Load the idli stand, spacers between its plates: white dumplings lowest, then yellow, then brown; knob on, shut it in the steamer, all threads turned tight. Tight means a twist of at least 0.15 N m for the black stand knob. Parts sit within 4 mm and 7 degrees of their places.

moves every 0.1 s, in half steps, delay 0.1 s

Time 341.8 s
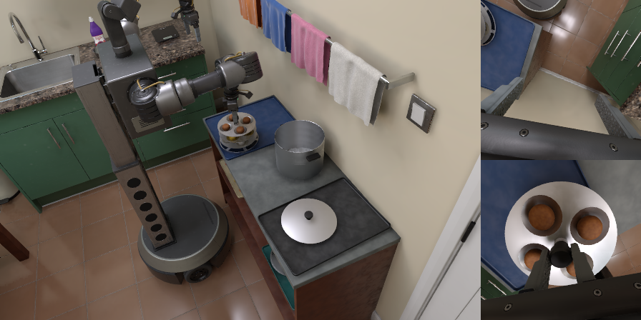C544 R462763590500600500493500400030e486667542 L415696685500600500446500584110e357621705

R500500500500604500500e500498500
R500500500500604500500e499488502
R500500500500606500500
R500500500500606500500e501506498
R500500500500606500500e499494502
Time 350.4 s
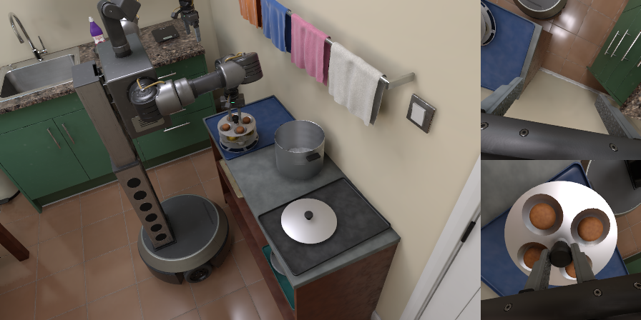C544 R462763590500600500400500503031e486667542 L415696685500600500446500584110e357620705

R500500500500604500500
R500500500500578500500e503510497
R500500500500538500500
hold
hold
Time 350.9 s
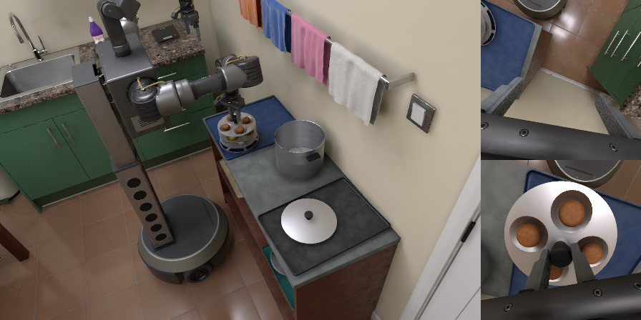C544 R462763590500600500422500562031e486671541 L415696685500600500446500584110e357620705

R500500500500500500511
hold
hold
hold
hold
R500500500500472500500
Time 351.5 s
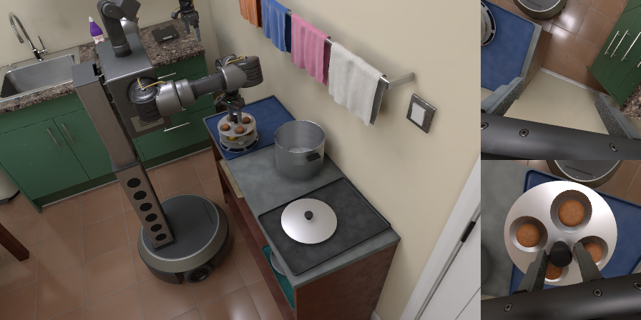C544 R462763591500600500422500562042e486671541 L415696685500600500446500584110e357620705

R500500500500430500500
R500500500500402500500
R498500499500392500500e497478505
R500498500500390500500
R500498500500392500500
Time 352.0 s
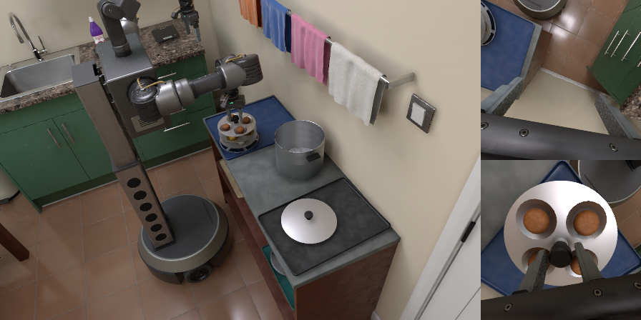C544 R462763591500600500400500505042e486668542 L415696685500600500446500584110e357621705

R500498500500392500500
R499502498500392500500e493478511
R500500500500392500500
R500498500500392500500
R500500500500390500500
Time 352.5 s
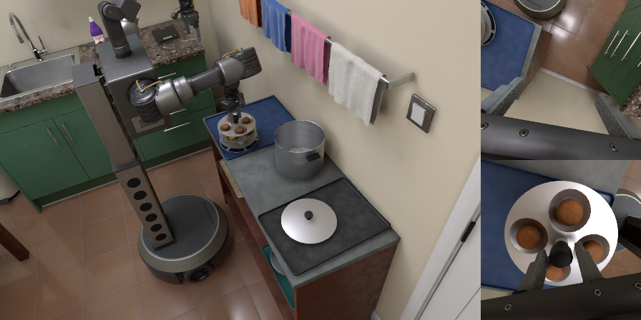C544 R462763591500600500441500420042e485662543 L415696685500600500446500584110e357621705

R500500500500390500500e493478511
R499500498500392500500
R500498500500392500500
R500500500500392500500
R500500500500392500500e492478509
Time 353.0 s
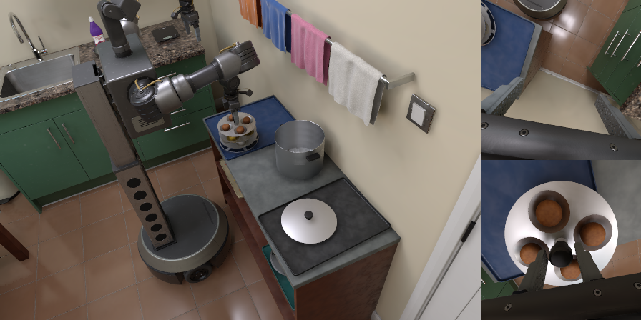C544 R462763591500600500535500406042e483658546 L415696685500600500446500584110e357620705

R499500498500392500500
R500498500500392500500
R500500500500392500500e489478512
R500500500500392500500
R499500498500392500500e494488506
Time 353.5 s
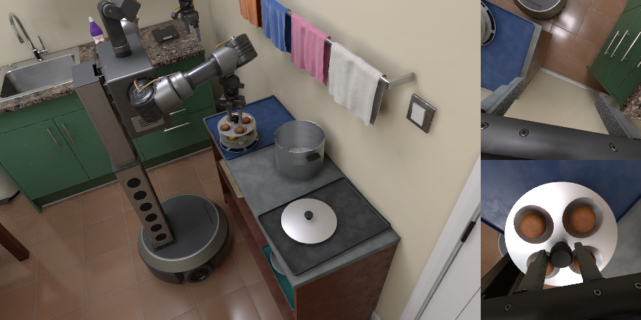C544 R462763591500600500598500478042e481652548 L415696685500600500446500584110e357621705

R500498500500392500500e501500498
R500500500500392500500
R500500500500392500500e500498500
R500500500500392500500e501498498
R500500500500390500500
